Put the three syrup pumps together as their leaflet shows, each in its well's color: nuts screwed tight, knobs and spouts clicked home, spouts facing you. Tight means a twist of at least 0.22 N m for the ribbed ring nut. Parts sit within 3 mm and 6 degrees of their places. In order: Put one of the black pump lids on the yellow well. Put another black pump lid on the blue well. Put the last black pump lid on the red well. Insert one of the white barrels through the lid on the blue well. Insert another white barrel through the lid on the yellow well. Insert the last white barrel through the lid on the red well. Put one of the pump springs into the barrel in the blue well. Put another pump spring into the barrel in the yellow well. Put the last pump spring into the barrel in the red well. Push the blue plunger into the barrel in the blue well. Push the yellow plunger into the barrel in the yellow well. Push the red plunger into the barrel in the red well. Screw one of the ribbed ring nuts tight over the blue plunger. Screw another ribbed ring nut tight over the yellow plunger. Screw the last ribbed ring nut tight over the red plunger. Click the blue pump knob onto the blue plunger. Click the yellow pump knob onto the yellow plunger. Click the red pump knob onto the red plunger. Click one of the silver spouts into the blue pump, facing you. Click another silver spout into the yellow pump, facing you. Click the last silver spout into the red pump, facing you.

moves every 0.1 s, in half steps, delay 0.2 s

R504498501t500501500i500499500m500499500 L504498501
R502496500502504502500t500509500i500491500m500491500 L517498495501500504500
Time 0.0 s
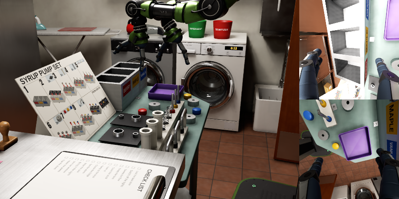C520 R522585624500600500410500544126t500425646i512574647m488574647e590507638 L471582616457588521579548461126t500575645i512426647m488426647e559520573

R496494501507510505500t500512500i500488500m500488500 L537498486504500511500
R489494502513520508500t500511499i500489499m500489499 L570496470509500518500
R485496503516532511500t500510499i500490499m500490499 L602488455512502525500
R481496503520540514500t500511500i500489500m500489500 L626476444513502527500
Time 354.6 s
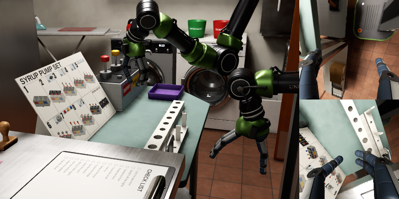C520 R484579516503600499577497437029t500476645i512522647m488522647e562566540 L560621455476597506593525475126t500575645i512426647m488426647e638545431

R571540367500472502500
R569542366500470502500
R563546365500468502500
R559550364498466502500
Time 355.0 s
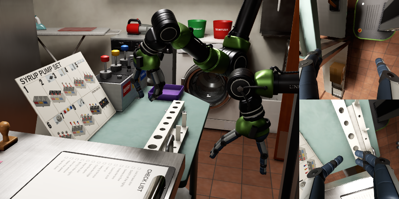C520 R495585495502600500585498448029t500476645i512522647m488522647e568567535 L560621455476597506593525475126t500575645i512426647m488426647e638545431

R549558367498462502500
R539564373498460502500
R526566399498464502500
R515562431498472502500
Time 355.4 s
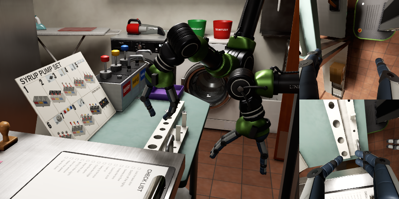C520 R504593474501600501593500464029t500476645i512522647m488522647e572567529 L560621455475597506593525475126t500575645i512426647m488426647e638545431

R506544465
hold
hold
hold
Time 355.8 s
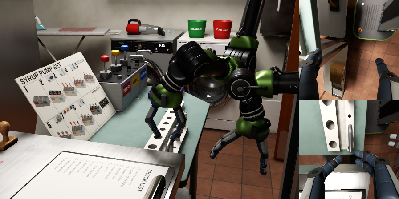C520 R507602460500600501598500480029t500476645i512522647m488522647e574566525 L560621455475597506593525475126t500575645i512426647m488426647e638545431

hold
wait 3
R501500504
hold
R499500504
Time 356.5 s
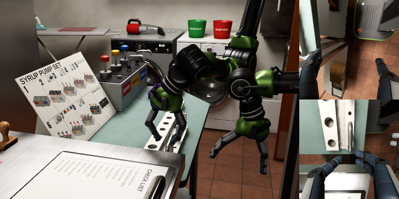C520 R508603460500600500598500481029t500476645i512522647m488522647e574566525 L560621455475597506593525475126t500575645i512426647m488426647e638545431

hold
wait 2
R501522504
R503546509
R503576509
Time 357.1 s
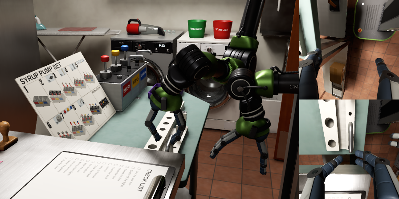C520 R507604460500600500598500481029t500476645i512522647m488522647e574566526 L560621455475597506593525475126t500575645i512426647m488426647e638545431

R501590506
R501586504
R502568502t500504500i500495500m500496500
R502544500t500505500m500495500
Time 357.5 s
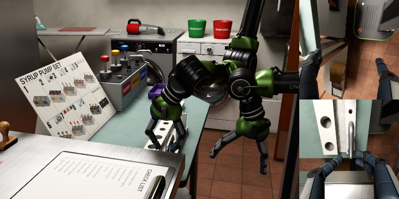C520 R507613461500600500598500481029t500476645i512522647m488522647e575567527 L560621455475597506593525475126t500575645i512426647m488426647e638545431

R502524500t500505500i500495500m500495500
Rt500505500i500494500m500495500
Rt500505500i500495500m500495500
Rt500505500i500494500m500495500
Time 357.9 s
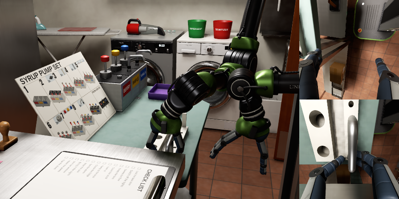C520 R508622461500600500598500481020t500481645i512518647m488518647e575567528 L560621455475597506593525475126t500575645i512426647m488426647e638545431

Rt500505500i500495500m500494500
Rt500504498i500496498m500496498
Rt500517491i500486493m500486493
Rt500529482i500477487m500476487
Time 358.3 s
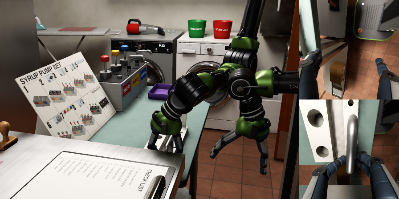C520 R508622461500600500598500481010t500486646i512513647m488514647e575567528 L560621455475597506593525475126t500575645i512426647m488426647e638545431

Rt500532479i500474486m500473486
R500494502t500535474i500470482m500468481
R500478502t500535474i500469481m500467480
R499456504t500536473i500467480m500465479
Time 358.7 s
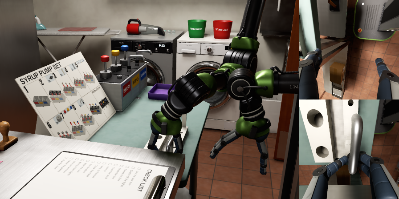C520 R508622461500600500598500481004t500490643i512510645m488512646e575567528 L560621455475597506593525475126t500575645i512426647m488426647e638545431

R497424504t500535474
R497398508500502500500m500465478
R496376513500506500500
R491366525502512500500
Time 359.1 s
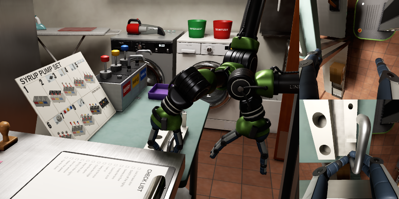C520 R508617461500600500598500481003t500491642i512510645m488513646e575567528 L560621455475597506593525475126t500575645i512426647m488426647e638545431

R484366544502520500500
R476374565500528498500
R467394590500536498500
R460414609500540500500
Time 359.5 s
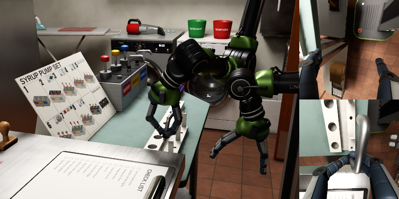C520 R506598464499600500597501476003t500491642i512510645m488513646e573566526 L560621455475597506593525475126t500575645i512426647m488426647e638545432

R455440624500544500500
R451460633502546500500t500534475
R451478637502548498500
R450490639502546498500
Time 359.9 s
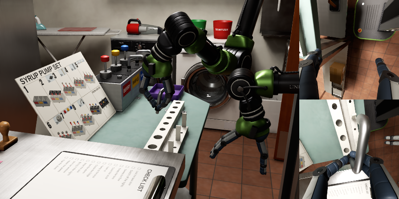C520 R500583479500600499590500457003t500491642i512510645m488513646e569565528 L560621455475597506593525475126t500575645i512426647m488426647e638545431

R452500642500546500500
R452506642500544500500
R454510642502544500500
R454512642502542500500t500534476i500467479m500464477
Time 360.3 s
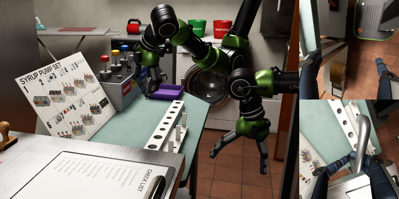C520 R492580500500600500577500436003t500491642i512510645m488513646e565566535 L560621455475597506593525475126t500575645i512426647m488426647e638545432

R454512642502540500500
R454514642502540500500
R454514642502538500500
R454512642502538500500
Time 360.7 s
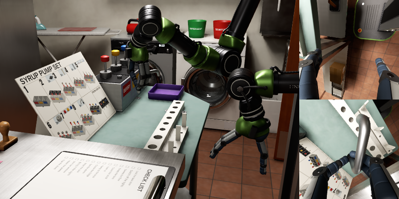C520 R484582522500600500560500420003t500491642i512510645m488512646e563567542 L560621455475597506593525475126t500575645i512426647m488426647e638545432

R456510642500538502500
R458508643500538502500
R458506643500538500500
R458504643502536500500
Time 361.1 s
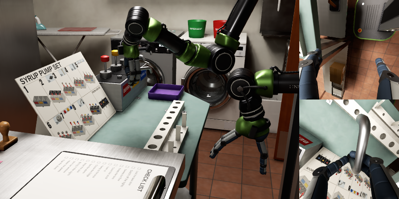C520 R477585543501600500543500410003t500491642i512510645m488512646e559566548 L560621455475597506593525475126t500575645i512426647m488426647e638545431

R458498643502538500500
R460492643502538500500
R460484643502540500500
R462478640502542502500t500533477m500464476
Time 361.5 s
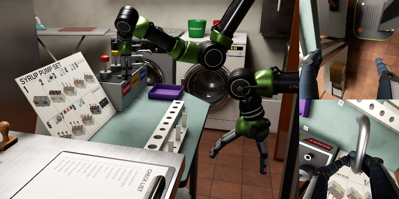C520 R470586565501600500524500403003t500491642i512510645m488512646e552564555 L560621455475597506593525475126t500575645i512426647m488426647e638545431

R467476624500544502500
R475480601500546502500
R484496568500540500500
R493514537502530500500
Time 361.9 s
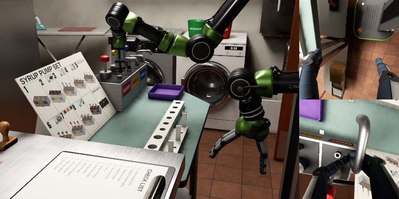C520 R463583587500600500502500400003t500491642i512510645m488512646e544558563 L560621455476597506593525475126t500575645i512426647m488426647e638545431

R499518514
R501512504
hold
hold
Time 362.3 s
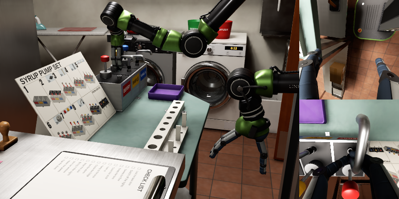C520 R461584596500600500483500401003t500491642i512510645m488512646e539555567 L560621455476597506593525475126t500575645i512426647m488426647e638545431

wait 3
R503498496
hold
Rt500533478m500463475
hold
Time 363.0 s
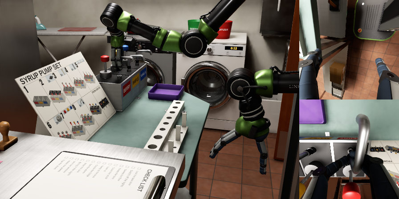C520 R461585596500600500482500402003t500491642i512510645m488512646e539555567 L560621455476597506593525475126t500575645i512426647m488426647e638545431

hold
R504498501494498499500
R504498503488494500500
R503498505480490498500
R503500505478488500500
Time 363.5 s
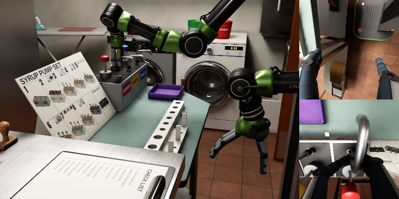C520 R461585595500600500483500402003t500491642i512509645m488512646e539555567 L560621455476597506593525475126t500575645i512426647m488426647e638545431

R503506505482490499500
R504512503488494500500
R504518501
R502520500
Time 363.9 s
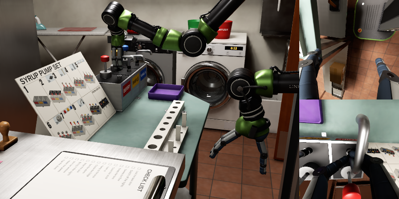C520 R461585596501599489488490401003t500491642i512509645m488512646e539554570 L560621455476597506593525475126t500575645i512426647m488426647e638545431

R502522500
R502522500t500532479i500467478
hold
hold
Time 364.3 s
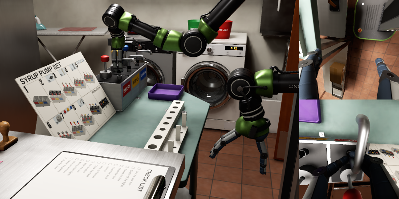C520 R461588596501599487489487401003t500491642i512509645m488512646e540555570 L560621455476597506593525475126t500575645i512426647m488426647e638545431

hold
hold
hold
R502506500
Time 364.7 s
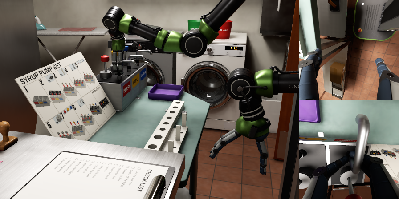C520 R461590596501599487489487401003t500491642i512509645m488512646e540555570 L560621455476597506593525475126t500575645i512426647m488426647e638545431

R502514500
R502522500
R502526500
R502532500
R502536500t500536472i500469480m500466480
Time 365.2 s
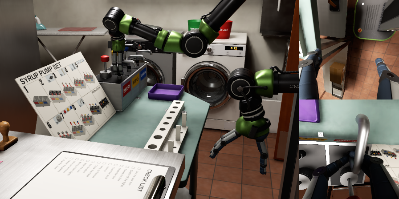C520 R461591596501599487489487401003t500491642i512509645m488512645e541555570 L560621455475597506593525475126t500575645i512426647m488426647e638545431

R502538500
hold
Rt500534474i500468481
hold
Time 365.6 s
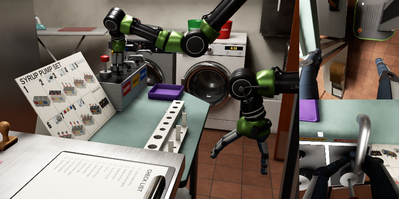C520 R462591596500599487489487401002t500492641i512510645m488513645e541555570 L561621455475597506593526475126t500575645i512426647m488426647e638545431

hold
R500520500
R500508500t500527483i500475487m500473487
R500504500t500510495i500491496m500490496
R500502498t500499500i500501500m500500501
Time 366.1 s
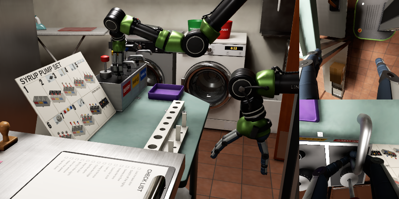C520 R462591596500599486489486402002t500492641i512510645m488513645e541555570 L561621455475597506593526475126t500575645i512426647m488426647e638545431

R500500498t500498500i500502500m500501500
R500498498t500497500i500502500m500502500
R500494500t500497500i500504500m500503499
R500490500t500489502i500511501m500507500
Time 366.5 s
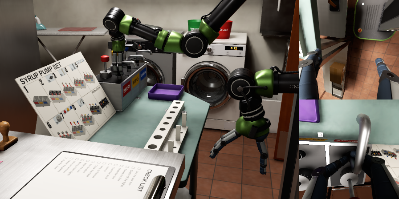C520 R462591596501599486489487402007t500490641i512512645m488516646e541556570 L560621455475597506593525475126t500575645i512426647m488426647e638545431

R502474500t500487503i500512501m500508500
R502456498t500491503i500510501m500505501
R502436498t500496502i500503500
R502422500500498500500t500498501
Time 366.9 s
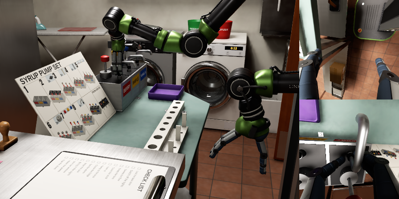C520 R461590596501599487489487401024t500480643i512521646m488522646e540555570 L560621455476597506594525475126t500575645i512426647m488426647e638545431

R502420502500492500500i500499500
R501422506502486500500
R501428508504474501500
R502432513504464501500t500495501i500504501m500505500
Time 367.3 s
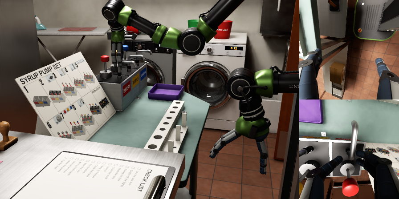C520 R461579596501599487490487401032t500475645i512525646m488524647e538553571 L560621455476597506593525475126t500575645i512426647m488426647e638545431

R506432513506458501500t500491501i500509501m500509500
R514428515508456501500t500492500i500508500
R529416509511462504500
R544408506515468507500
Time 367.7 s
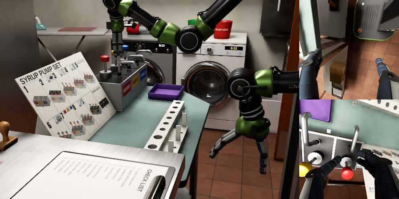C520 R461569597503599489506489401040t500471646i512528647m488528647e536551571 L560621455476597506593525475126t500575645i512426647m488426647e638545431

R543422500515478507500
R535444498513484504500
R521470498
hold
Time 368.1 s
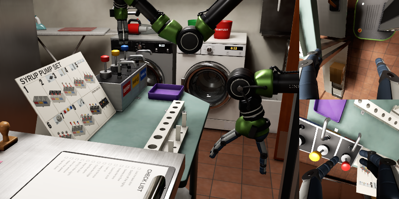C520 R466556599501600496525496403049t500466645i512533646m488533647e537552571 L560621455476597506593525475126t500575645i512426647m488426647e638545431

R504494499502498500500
hold
hold
hold
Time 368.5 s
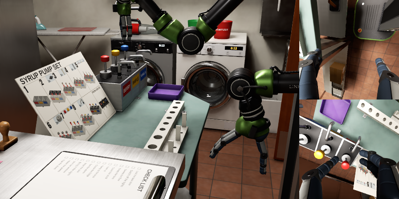C520 R468552599501600500529500404049t500466645i512533646m488533647e537553570 L560621455476597506594525475126t500575645i512426647m488426647e638545431

hold
hold
hold
hold
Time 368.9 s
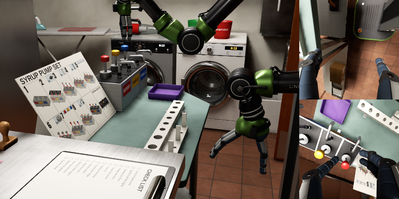C520 R468552599500600500529500404049t500466645i512533646m488533647e537553570 L560621455475597506593525475126t500575645i512426647m488426647e638545431

hold
hold
hold
hold
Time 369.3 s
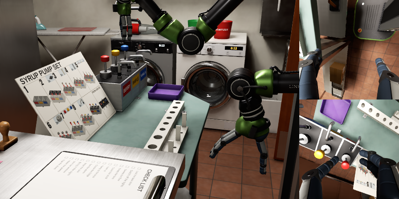C520 R468552599500600500529500404049t500466645i512533646m488533647e537553570 L560621455476597506593525475126t500575645i512426647m488426647e638545431

hold
hold
hold
hold
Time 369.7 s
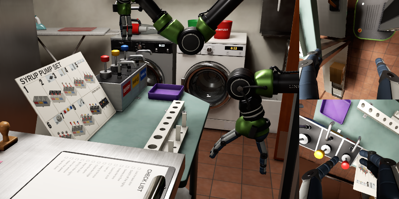C520 R468552599500600500529500404049t500466645i512533646m488533647e537553570 L560621455476597506593525475126t500575645i512426647m488426647e638545431

done
